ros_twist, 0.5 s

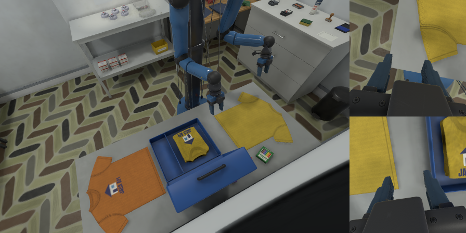R 458 -194 990, 34 -2 -94, -3 -100 1, 56. L 348 313 963, 27 0 -96, -3 -100 0, 55. Base. Camera 875 -653 1823, -51 21 -83, 48 87 -8

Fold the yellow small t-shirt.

right_twist: {linear: {x: -0.082, y: 0.153, z: -0.032}, angular: {x: -0.03, y: -0.34, z: -0.05}}
right_gripper: {position: 0.042}
left_twist: {linear: {x: 0.014, y: -0.193, z: 0.010}, angular: {x: -0.02, y: -0.26, z: -0.05}}
left_gripper: {position: 0.044}
cmd_vel: {linear: {x: 0.000, y: 0.000}, angular: {z: 0.000}}
